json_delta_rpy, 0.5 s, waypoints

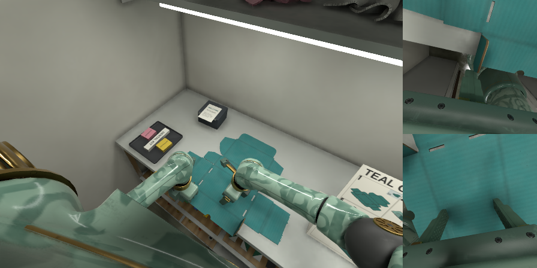R 384 83 866, 3 21 -98, 99 -14 0, 87. L 266 224 888, -7 0 -100, -11 -99 1, 0. Base. Camera 86 38 1550, 56 32 -76, 50 -87 0

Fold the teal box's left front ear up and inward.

{"right": {"position": {"x": -0.3, "y": -0.7, "z": -12.1}, "rotation": {"roll": 0.2, "pitch": 0.1, "yaw": -0.3}, "grip": 0.80}, "left": {"position": {"x": 37.1, "y": -4.0, "z": 34.7}, "rotation": {"roll": -0.1, "pitch": 0.2, "yaw": 0.0}}, "base": {"forward": -0.1, "left": 0.0, "turn_left": 0.0}}
